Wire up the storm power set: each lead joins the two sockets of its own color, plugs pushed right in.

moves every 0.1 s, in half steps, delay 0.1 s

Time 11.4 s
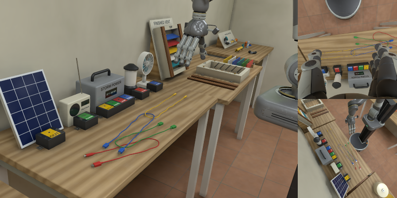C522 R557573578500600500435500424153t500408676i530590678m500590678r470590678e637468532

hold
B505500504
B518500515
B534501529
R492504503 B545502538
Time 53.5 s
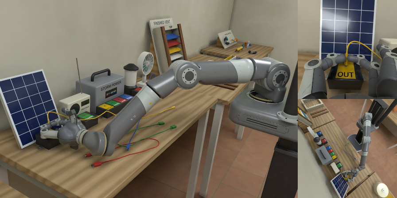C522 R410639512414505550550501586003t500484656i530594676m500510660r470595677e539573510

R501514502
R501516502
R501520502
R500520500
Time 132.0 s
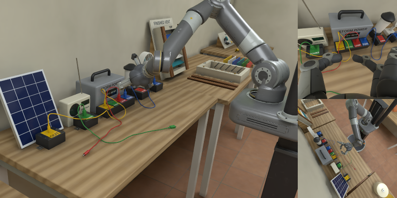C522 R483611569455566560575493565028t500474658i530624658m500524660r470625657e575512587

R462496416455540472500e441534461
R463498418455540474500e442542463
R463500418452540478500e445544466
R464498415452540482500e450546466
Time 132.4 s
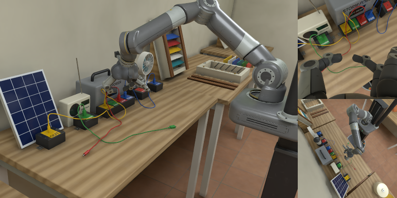C522 R474611547490592538592494539028t500474658i530624658m500524660r470625657e559521576

R464498415455542488500e455546467
R463500413457544491500e458546468
R460500408460544497500e462544471
R459502402466542500500e464554474
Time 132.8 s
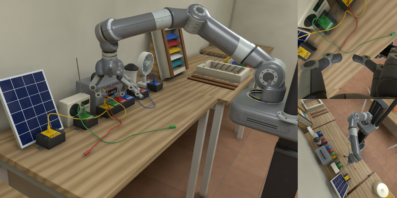C522 R466611527505600507599494509028t500474658i530624658m500524660r470625657e550531568

R459504393474542502500e456570469
R458514391483540502500e458568452
R460542399492534502500e462558434
R466570411499528503500e469554428
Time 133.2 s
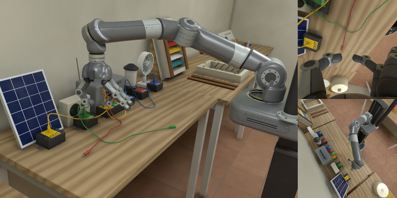C522 R457615503505600492598494480028t500474658i530624658m500524660r470625657e540545556

R475592436501520502500
R483602459499514503500
R489594474
R492578481
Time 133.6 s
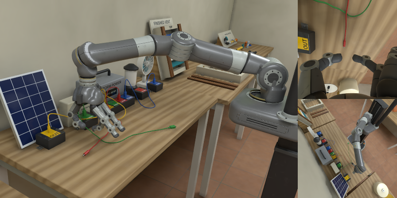C522 R453635492504600491595493469028t500474658i530624658m500524660r470625657e536557546

R495560487
R495544491
R496524497501500502500
R499506498
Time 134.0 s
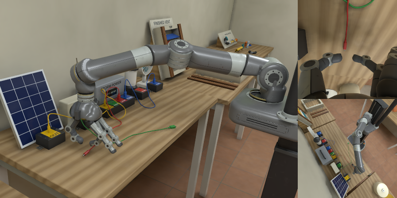C522 R452645490503600492595494469028t500474658i530624658m500524660r470625657e535562544

hold
hold
R503516514500502500500t500502500m500499500
R505534527m500498500
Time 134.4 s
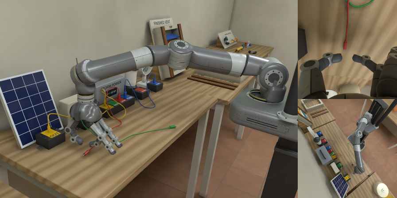C522 R452646490503600492595495469028t500474658i530624658m500524660r470625657e535563543

R504546529500502500500
R503550523m500499500
R504542512
R501528506
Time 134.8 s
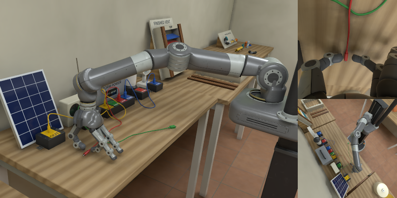C522 R453657496503600492595495468024t500475658i530624658m500523660r470625657e535567548

R501512502
hold
Rt500499501
Rt500502501m500496500
Rt500503501m500495500
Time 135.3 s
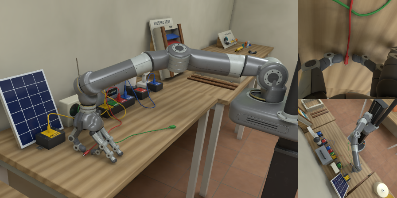C522 R453658496503600492595495468024t500476657i530624658m500523660r470625657e535567548

Rt500504501m500495500
Rm500495500
Rt500503501m500495500
Rt500503501m500495500
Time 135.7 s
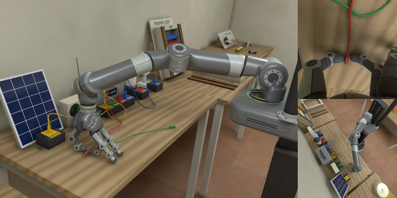C522 R453658496502600492595495468014t500479657i530624658m500517660r470625657e535567549

Rt500503501m500495500
Rt500503500m500495500
Rt500504500m500495500
Rt500503498i500500499m500493496r500499501
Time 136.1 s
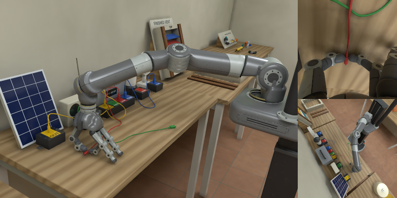C522 R453658496502600492595495468007t500482657i530624658m500512660r470625657e535567549

Rt500512493i500497502m500480486r500494505
Rt500520487i500494505m500468474r500493506
Rt500522485i500493505m500466471r500492506
R502496499t500523485i500494504m500466472r500492506
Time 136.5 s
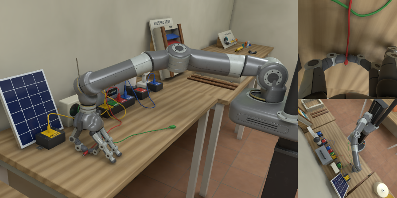C522 R453658496503600492594495468003t500484656i530616664m500510659r470620661e535568548

R500490500i500494504r500492506
R498482501i500496503m500465472r500492505
R500474500i500499501m500465471r500492505
R502468499i500501499r500492505
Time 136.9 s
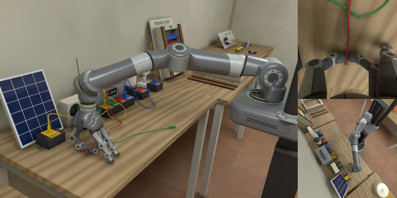C522 R453655496503600492594494468003t500484657i530606671m500510659r470610668e535565549

R500464500r500492505
R499466498r500492505
R500472500i500497502r500491504
R500484500i500495503r500493503
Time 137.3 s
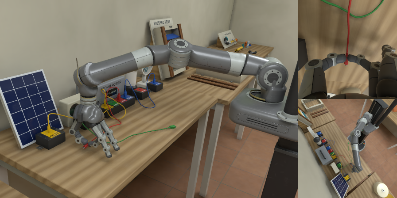C522 R453649496503600492594495468003t500484657i530607670m500510659r470602673e536562549

hold
Ri500498501r500498501
Ri500499501
R503496501
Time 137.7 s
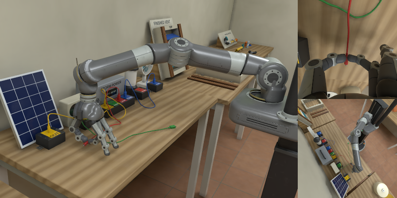C522 R453647496503600492595495468003t500484657i530603673m500510659r470595676e536561549

R504474507e506488515
R506448515i500503498e507474521
R508422523500498500500i500505497e511460526
R510406527500492500500
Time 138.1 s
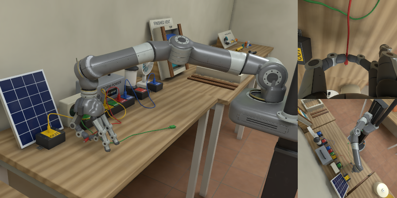C522 R454639498503600492595495468003t500484657i530604673m500510659r470595676e537556553

R515396537499486498500i500502499
R521396552501480497500
R530418577508474498500
R536446597512470498500
